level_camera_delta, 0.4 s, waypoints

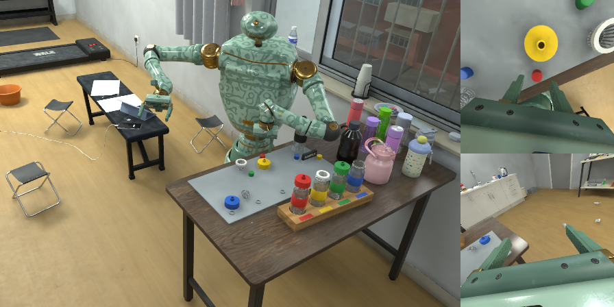R -287 864 1623, -11 30 -95, -99 1 12, 110. L 216 1029 1669, 0 100 0, -99 0 10, 52. Base. Camera 1840, 3 54 84, 100 -6 0

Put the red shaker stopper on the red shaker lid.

R501500499500499500500 L502534499499501500500 B500500500
